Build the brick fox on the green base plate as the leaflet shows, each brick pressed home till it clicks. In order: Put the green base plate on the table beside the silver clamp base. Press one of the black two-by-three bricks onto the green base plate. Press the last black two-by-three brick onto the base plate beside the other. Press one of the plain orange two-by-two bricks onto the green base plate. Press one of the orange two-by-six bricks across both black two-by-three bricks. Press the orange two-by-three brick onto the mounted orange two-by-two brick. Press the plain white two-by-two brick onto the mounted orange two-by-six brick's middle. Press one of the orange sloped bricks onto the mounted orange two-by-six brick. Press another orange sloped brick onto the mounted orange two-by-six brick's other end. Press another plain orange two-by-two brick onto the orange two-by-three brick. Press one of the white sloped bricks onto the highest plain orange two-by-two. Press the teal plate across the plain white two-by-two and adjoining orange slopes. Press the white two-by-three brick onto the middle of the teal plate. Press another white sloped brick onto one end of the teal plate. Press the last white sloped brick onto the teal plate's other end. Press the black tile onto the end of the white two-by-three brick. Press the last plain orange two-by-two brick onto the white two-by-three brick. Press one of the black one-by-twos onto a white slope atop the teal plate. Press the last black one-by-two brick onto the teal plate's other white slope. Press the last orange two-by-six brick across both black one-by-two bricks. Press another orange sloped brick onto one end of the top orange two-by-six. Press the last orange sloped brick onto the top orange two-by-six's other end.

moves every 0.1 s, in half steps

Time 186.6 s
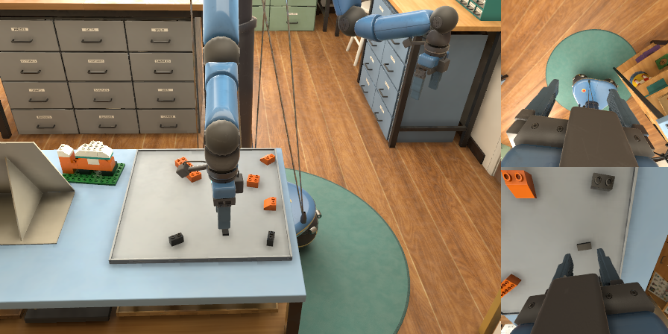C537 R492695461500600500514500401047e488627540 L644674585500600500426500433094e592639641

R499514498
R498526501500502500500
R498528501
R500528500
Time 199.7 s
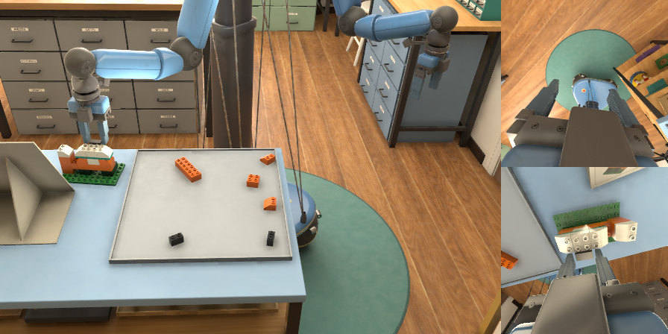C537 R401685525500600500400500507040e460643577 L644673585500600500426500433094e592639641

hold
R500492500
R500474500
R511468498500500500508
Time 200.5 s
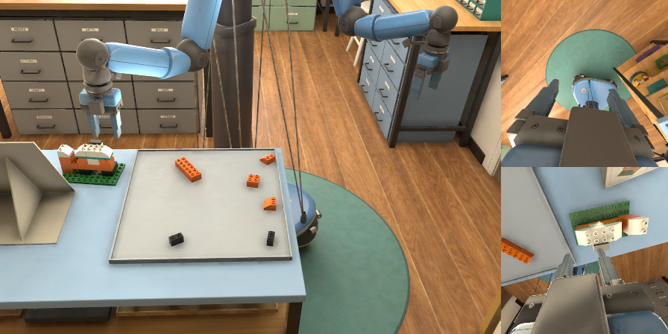C537 R413678523499600500400499508048e466645579 L644673585500600500426500433094e592639641

R598518483
R598516483499504498500
R598512483499504498500
R601510484499504498500
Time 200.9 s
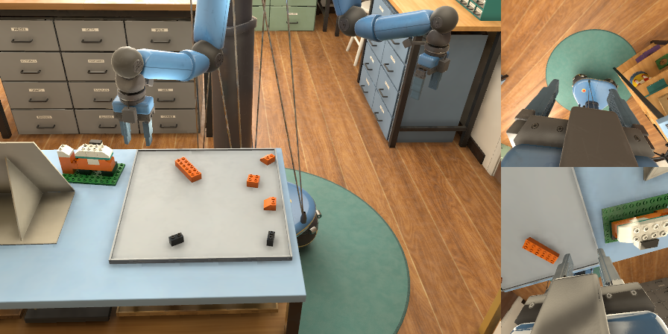C537 R435681520500600500401500511048e476647584 L644673585500600500426500433094e592639641

R601510484
R600508482500502500500
R601504481500504500500
R602504483499504498500
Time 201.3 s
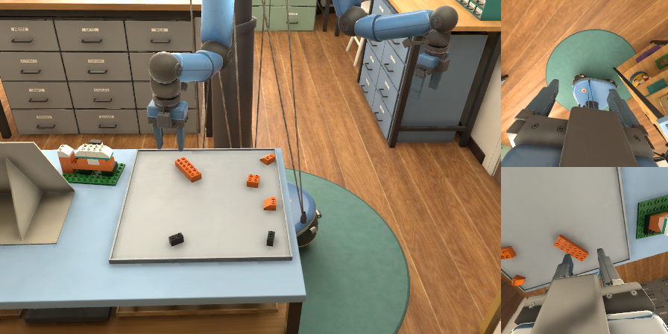C537 R457682516499600500401499513048e482648589 L644673585500600500426500433094e592639641

R601504484501504497500
R600506482501504497500
R601510481
R601514481499502498500
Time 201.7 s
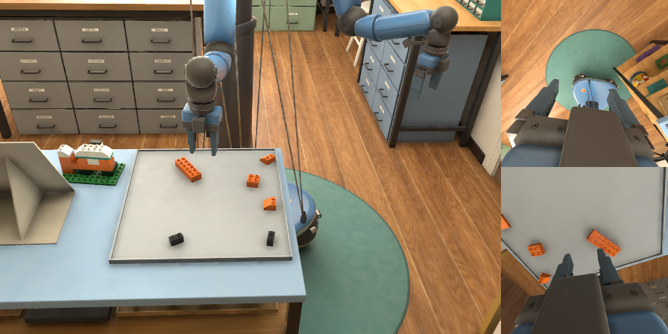C537 R480683513499600501401499516048e484648589 L644673585500600500426500433094e592639641

R601514481499504498500
R600518482
R597526482
R582534485
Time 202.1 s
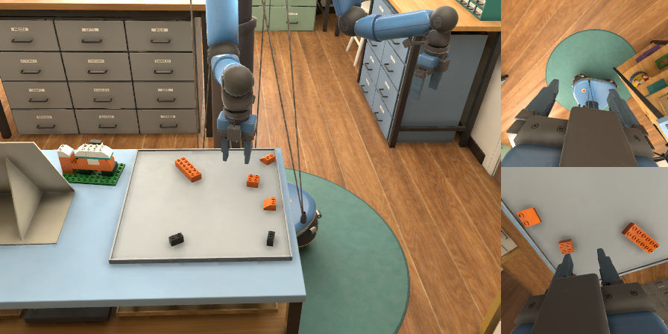C537 R501687509499600500402499518048e488648586 L644673585500600500426500433094e592639641

R560540488499502498500
R533536492
R512526496
R502516499
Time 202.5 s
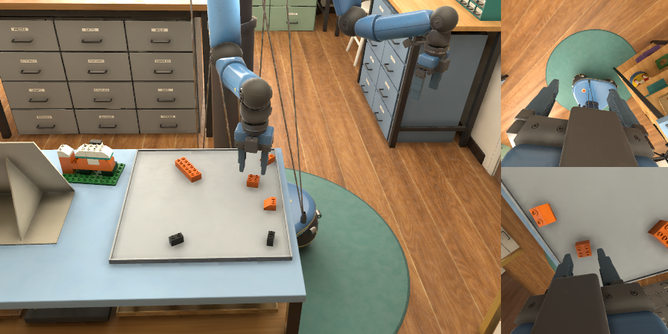C537 R510694507500600500402499518048e489648584 L644674585500600500426500433094e592639641

R500510500
hold
hold
hold
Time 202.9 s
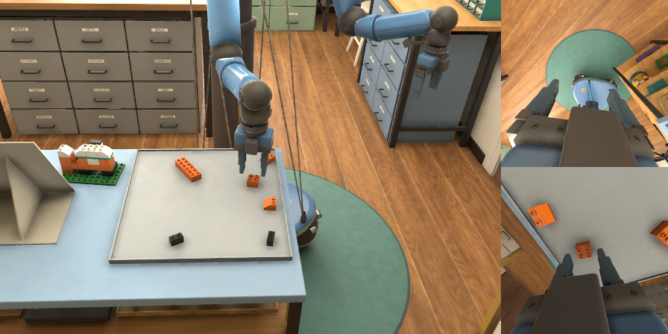C537 R510695507500600500402500518048e489648584 L644673585500600500426500433094e592639641

R500510500
R503518501
R503524501500498500500
R500526500
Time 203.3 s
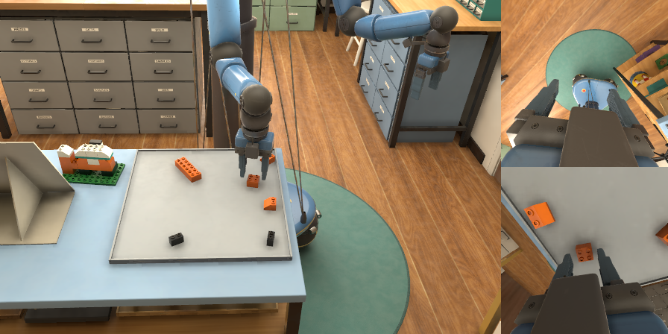C537 R511699508500600500402500518048e489648584 L644673585500600500426500433094e592639641

R498528501
R500526500500500500473
R500520500
R500512500
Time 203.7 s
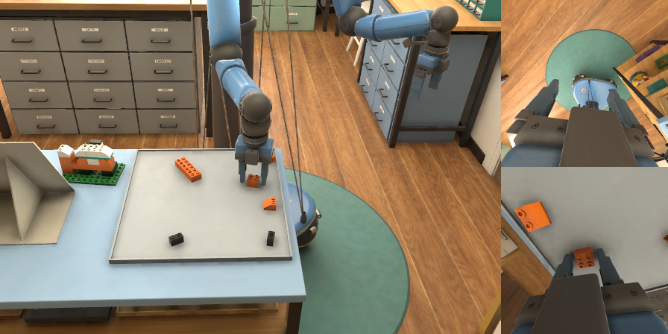C537 R510703508500600500402500518048e489648584 L644673585500600500426500433094e592639641

hold
hold
R500502500500500500466
hold
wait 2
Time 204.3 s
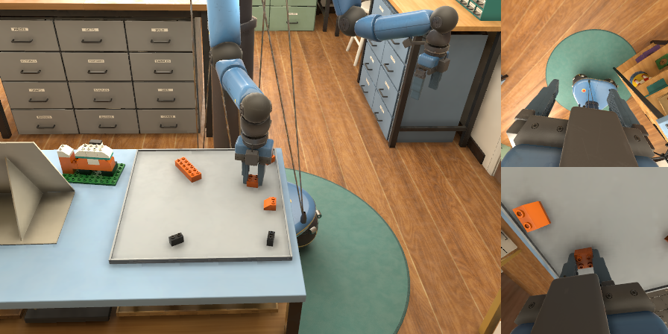C537 R510704508500600500402500518030e489648585 L644673585500600500426500433094e592639641

R500482500
R497462499
R484450501
R466446504
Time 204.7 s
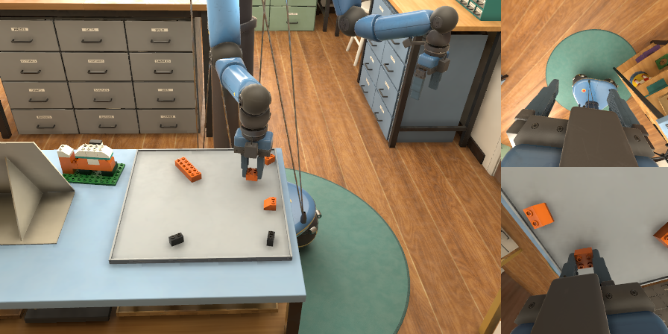C537 R509696508500600500402500518030e489648585 L644674585500600500426500433094e592639641

R437454507
R412466510500498500500
R400476510
R396482508501498502500
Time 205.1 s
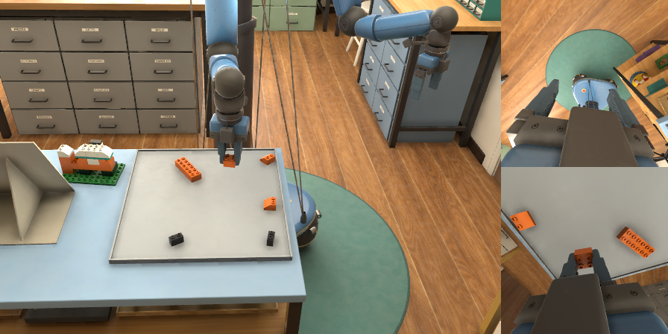C537 R492687509501600499401501517030e486648587 L644673585500600500426500433094e592639641

R395484509501496502500
R395484509
R395486509501496502500
R394488508
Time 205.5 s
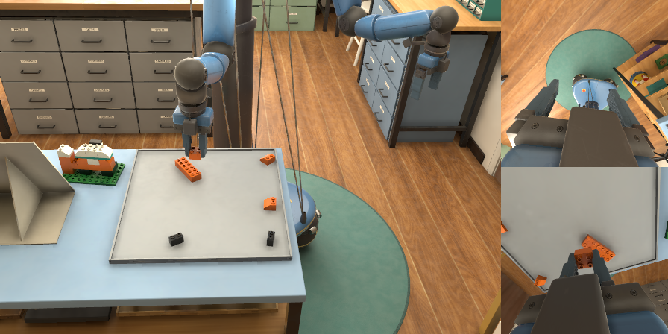C537 R469683511501600500401501514030e483648587 L644673585500600500426500433094e592639641

R393492511501496502500
R392496509
R392496509499498503500
R392494509499496503500
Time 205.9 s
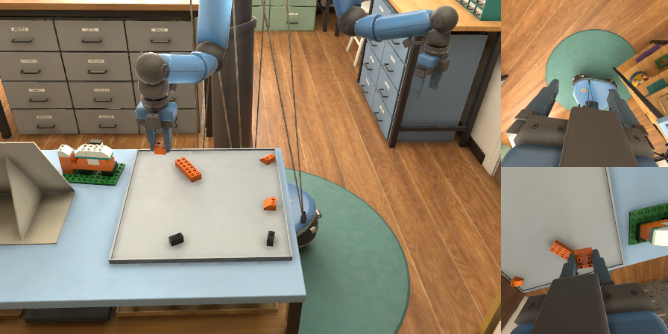C537 R445681514501600500401501512030e477647583 L644673585500600500426500433094e592639641

R392492509
R394490508501496502500
R394488508
R395484509
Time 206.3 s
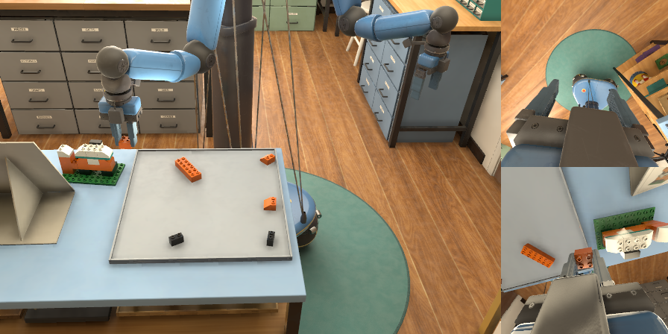C537 R422678516501600500400501509030e468644576 L644673585500600500426500433094e592639641

R402482509498498501500
R412484507
R433500505
R456516503501500502500
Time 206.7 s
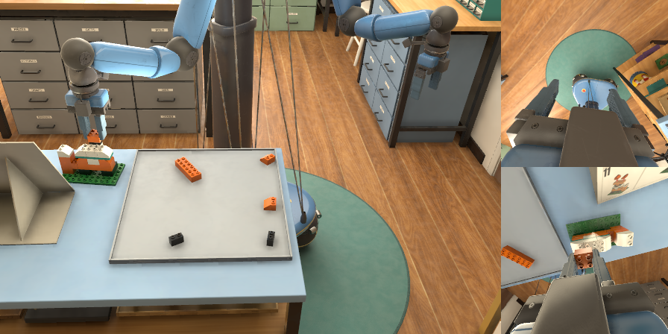C537 R403676517501600500400501508030e457640572 L644673585500600500426500433094e592639641

R480520502
R496516501
R502512499
R502508499
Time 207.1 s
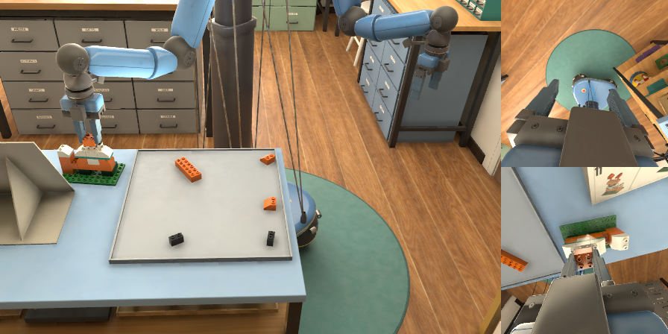C537 R401679518500600500400500508030e457640572 L644673585500600500426500433094e592639641

hold
hold
hold
hold
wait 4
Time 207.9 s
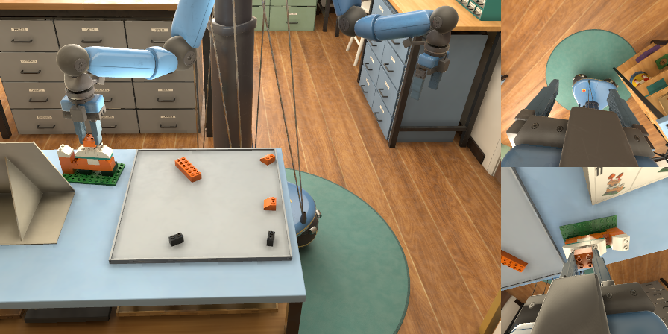C537 R401679518500600500400500508030e457640572 L644673585500600500426500433094e592639641

R499510503
R501516504
R501516504
R500514500
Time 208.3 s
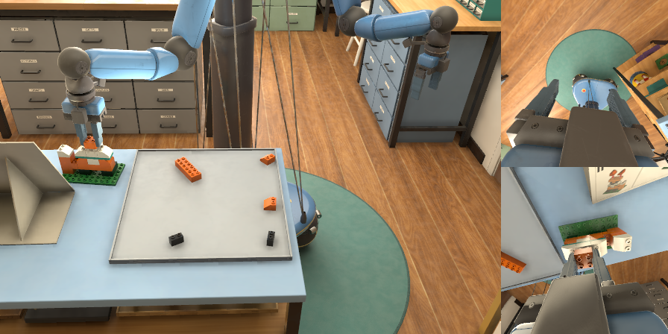C537 R401681518500600500400500508030e457640572 L644673585500600500426500433094e592639641

R500516500
R500518500
R500520500
R500522500
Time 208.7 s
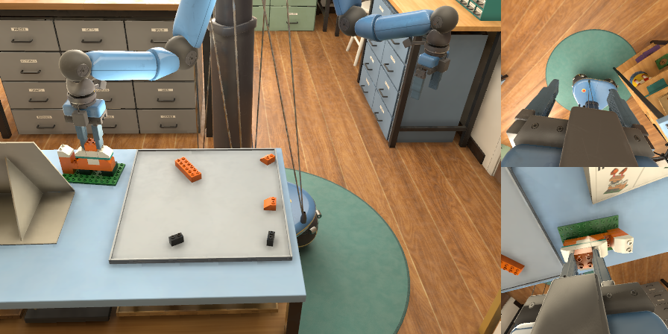C537 R401683518500600500400500508030e457640573 L644674585500600500426500433094e592639641

hold
hold
R500512500
R500506500
R500504500
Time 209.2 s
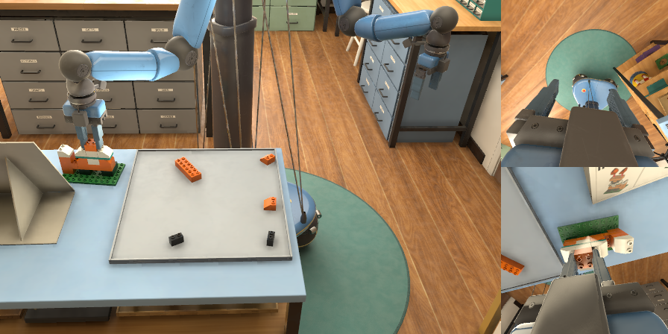C537 R401683518500600500400500508030e457641573 L644674585500600500426500433094e592639641

hold
hold
R500504500500500500510
R500504500500500500509
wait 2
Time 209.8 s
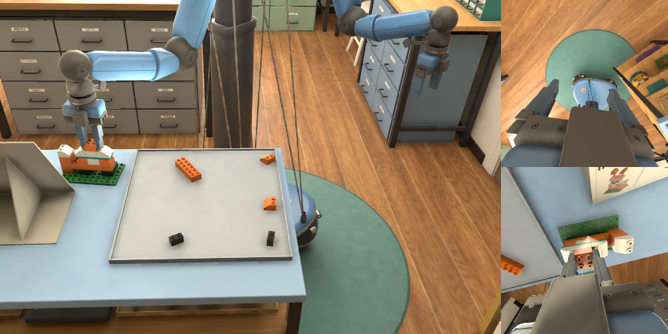C537 R401683518500600500400500508037e457641573 L644673585500600500426500433094e592639641

hold
hold
R500498500
R500480500
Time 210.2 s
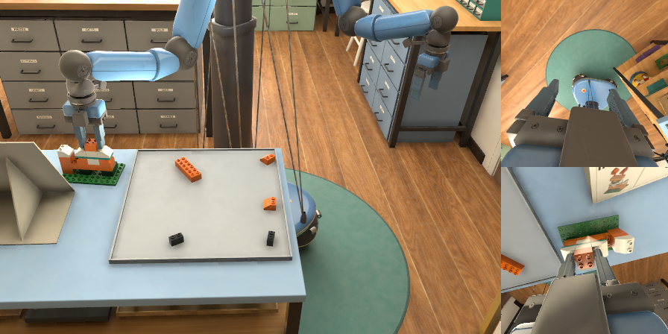C537 R401683518500600500400500508039e458641573 L644673585500600500426500433094e592639641

R501462497500500500508
R515458483500498500500
R532464466500494500500
R552478445500488500500
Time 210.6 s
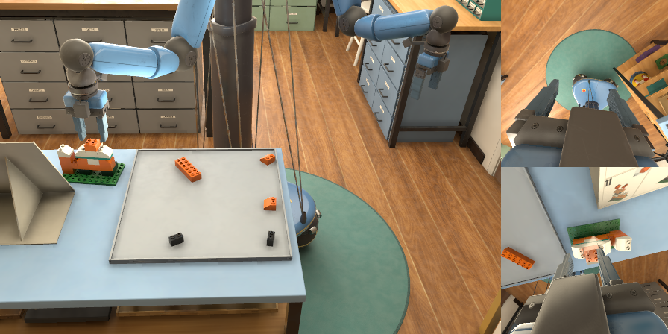C537 R406674513500600500400500505047e457640570 L644673585500600500426500433094e592639641

R568490429500482500500
R576496421502480499500
R577498418502478499500
R575502419499476498500
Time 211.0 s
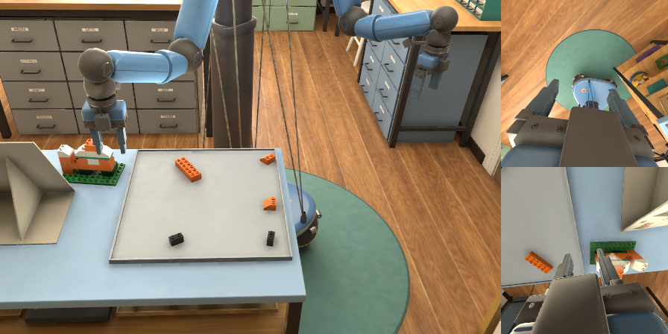C537 R423672495500600501401500488047e461638562 L644673585500600500426500433094e592639641

R574504420497474499500
R575504419500474500500
R575504419500474500500
R575506419499476498500
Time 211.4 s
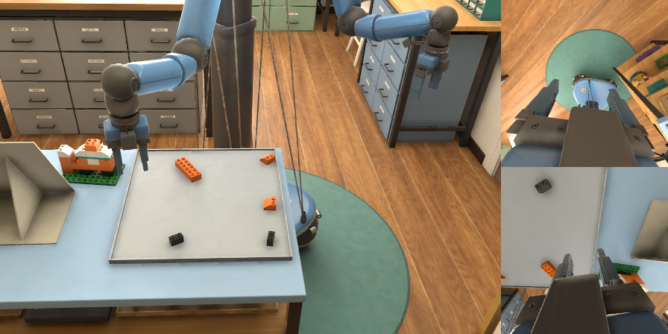C537 R439673477500600501405500469047e466633551 L644673585500600500426500433094e592639641

R575506419497476499500
R575504419497476499500
R575506419499478498500
R575512422500482500500
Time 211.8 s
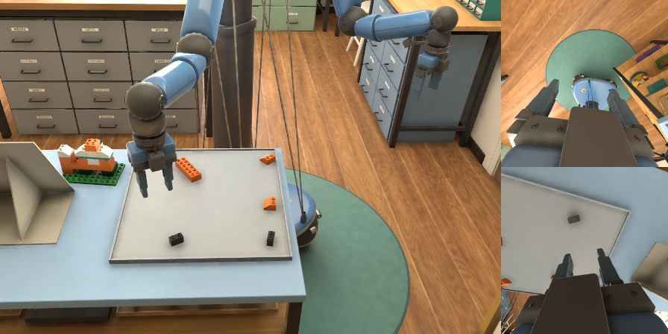C537 R456674459500600501412500453047e471625539 L644673585500600500426500433094e592639641

R567520427498486501500
R549530447
R527532469499498498500
R510522486
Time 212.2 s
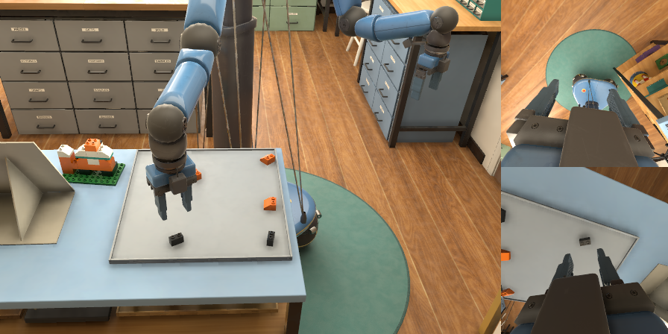C537 R466680449500600501414500449047e476614528 L644674585500600500426500433094e592639641

hold
hold
hold
R500504500
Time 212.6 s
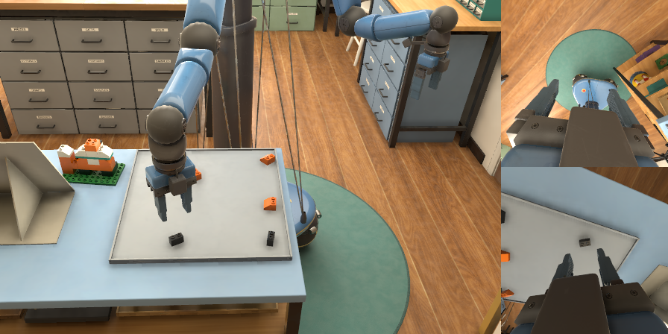C537 R466680449500600500414500449047e476614528 L644673585500600500426500433094e592639641

R500512500e501512502 L502512499e502508499
R500528500e501528502 L500530500e502524499
R499544498e500538500 L500544500e502538499
R499552498e500542500 L500550500e502542499
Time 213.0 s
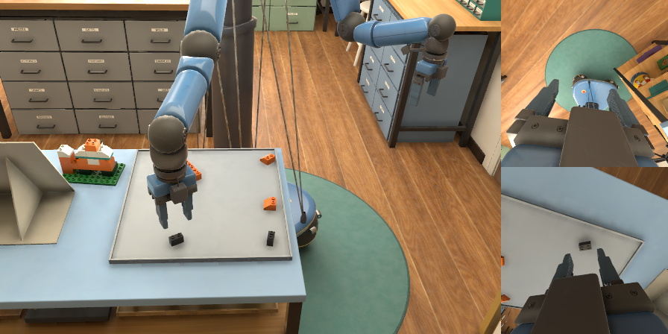C537 R466687449500600500414500449047e476619528 L644681585500600500426500433094e592644642

R499550498e500542500 L500550500e500542500
R500544500e500542500 L500544500e502540499
R500530500e501542502 L500530500e502536496
R500514500
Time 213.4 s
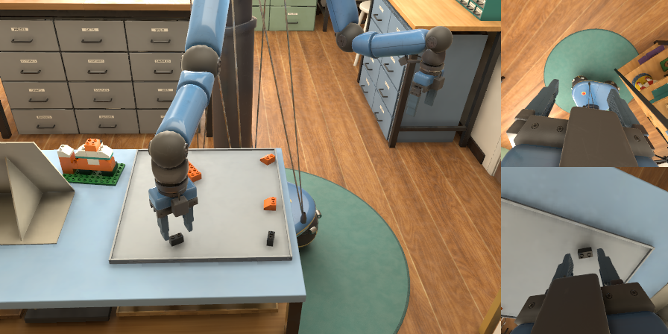C537 R466695449500600500414500449047e476628528 L644688585500600500426500433094e592653641

hold
L500502500
hold
hold
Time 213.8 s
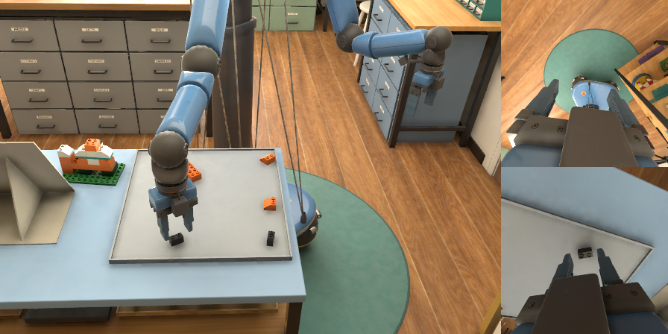C537 R466695449500600500414500449047e476628528 L644688585500600500426500433094e593654641

R500510500
R498520501
R498526501
R499526498
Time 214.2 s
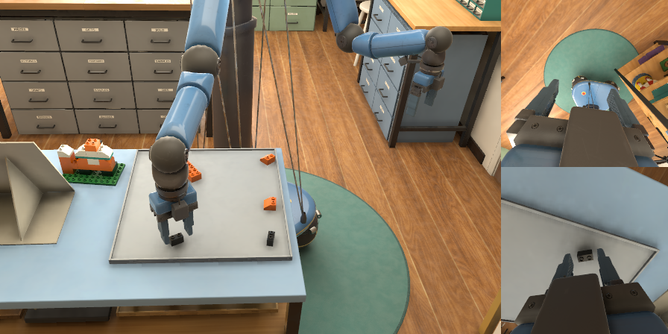C537 R466699449500600500414500449047e476628528 L644688585500600500426500433094e593654641

R500526500
R500526500500500500474
R499520498
R499512498
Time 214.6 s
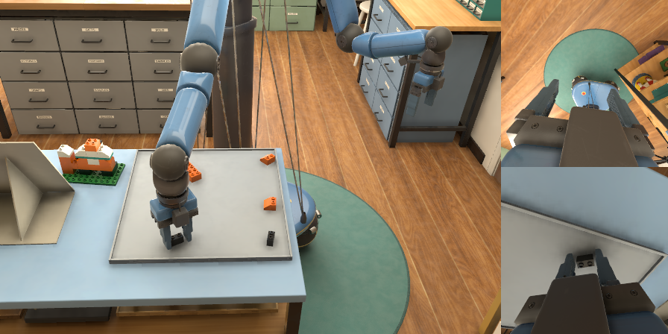C537 R465703449500600500414500449033e475626526 L644688585500600500426500433094e593654641

hold
hold
R500506500500500500490
R499506498500500500490
hold
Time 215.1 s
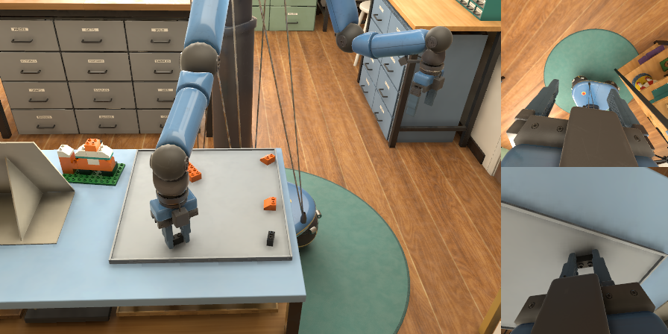C537 R465703449500600500414500449030e475625526 L644688585500600500426500433094e593654641

hold
R500504500 L500502500
R500496500e501498504 L500492500e502490499
R499480498e501478502 L500478500e502474499
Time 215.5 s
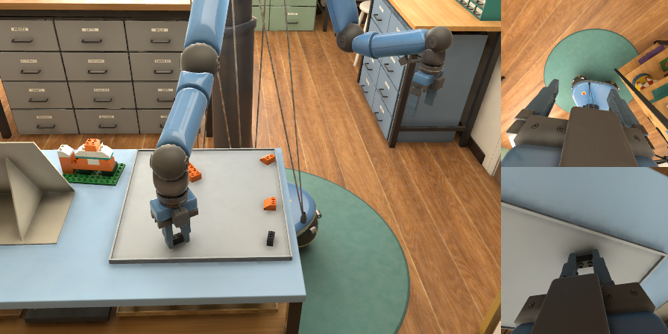C537 R465703450500600500414500449030e475626526 L644687585500600500426500433094e593653641

R501462497e501466502 L500462500e502462499
R500452500e501466504 L499452503e502458496
R500454500e501466504 L499456503e503458498
R499462498e501462502 L500464500e503458498
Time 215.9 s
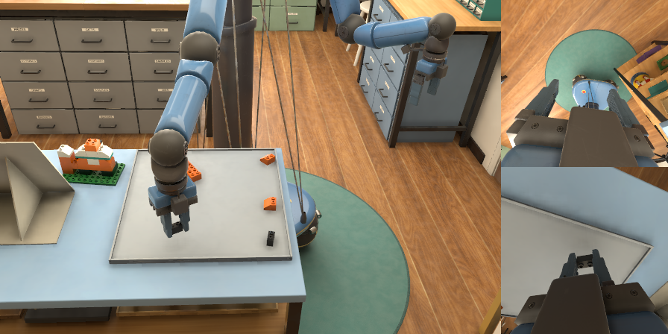C537 R466693450500600500414500449030e476618527 L644677585500600500426500433094e593645641

R499466498e500462500 L500466500e502460499
R499464498e501464502 L500464500e502460499
R499472498e500460500 L500472500e500460500
R500488500e501466497 L500486500e498470501
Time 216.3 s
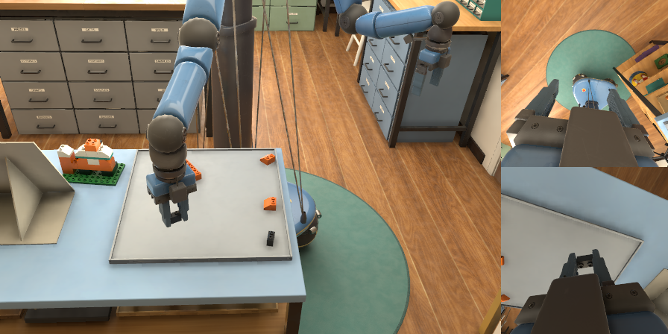C537 R465685449500600500414500449030e475609526 L644670585500600500426500433094e593636641

hold
hold
R501502497 L500502500
hold
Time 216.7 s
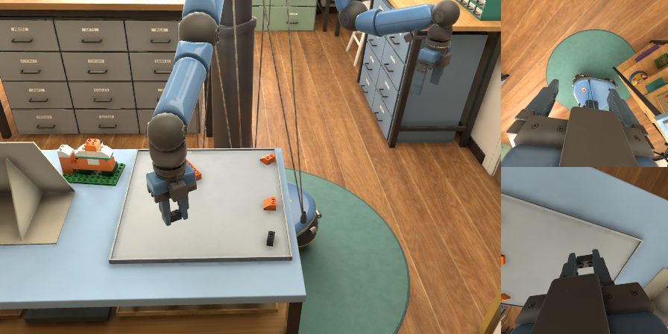C537 R465685450500600500414500449030e475607526 L644669585500600500426500433094e592635641

hold
R495490506
R486476515500498500500
R469470533500490500500
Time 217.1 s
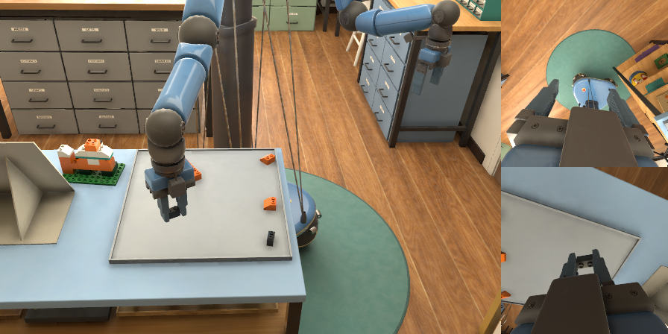C537 R464682451500600500414500448030e475610529 L644669585500600500426500433094e592635641

R455470555500480500500
R444478570500474500500
R437486578500470500500
R437490575502468499500
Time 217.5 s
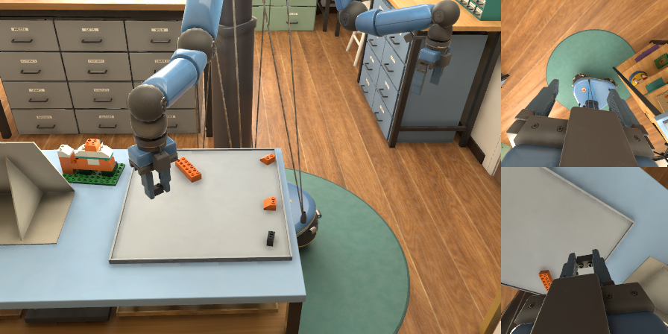C537 R453676465500600499425500434030e471624543 L644669585500600500426500433094e592635641

R441492573503466501500
R441492570501464502500
R443492569501466502500
R443492569500466500500
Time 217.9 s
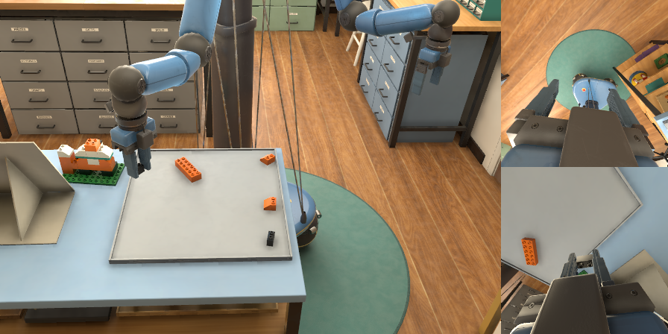C537 R440674480500600500445500417030e468631554 L644669585500600500426500433094e592635641

R443494569500466500500
R443492569503466501500
R441492570503466501500
R439494574500466500500
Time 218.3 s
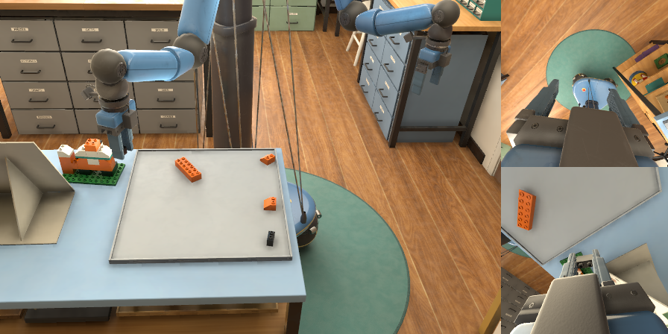C537 R427671496500600500469500405030e465635563 L644669585500600500426500433094e592635641

R439498576500468500500
R437502575501472502500 L500502500
R440506571501476502500
R454514556500486500500
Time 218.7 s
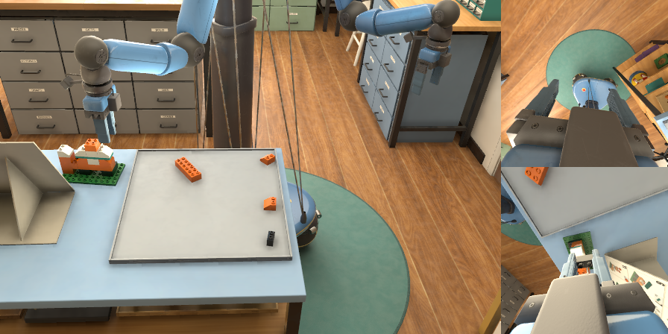C537 R413671512500600500490500400030e462637571 L644669585500600500426500433094e592635641

R470522538
R485524517501498502500
R496520505
R500512500
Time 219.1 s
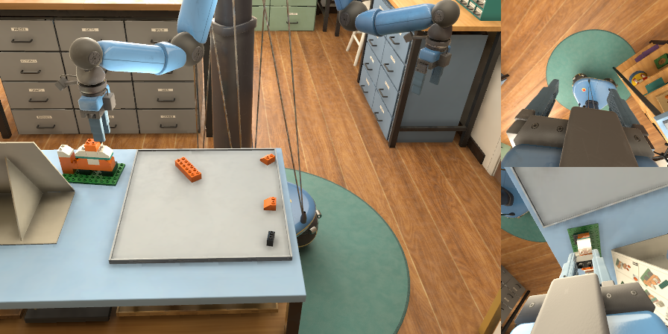C537 R409675517500600500493500400030e462638574 L644669585500600500426500433094e592635641

R500508500
hold
hold
hold
